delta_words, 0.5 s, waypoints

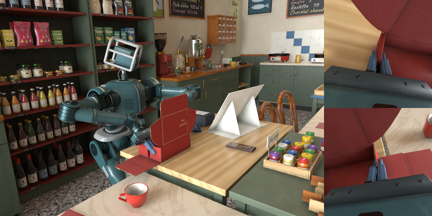R -56 496 1119, 58 62 -53, -67 0 -74, 2. L 89 490 1297, 46 78 -42, -67 0 -74, 10. Base. Camera 544, -1 24 97, 100 4 0

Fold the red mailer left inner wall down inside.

R down 5 near 2 tipnear 1 close 2 L right 1 down 22 near 1 cw 1 open 4 B500500500
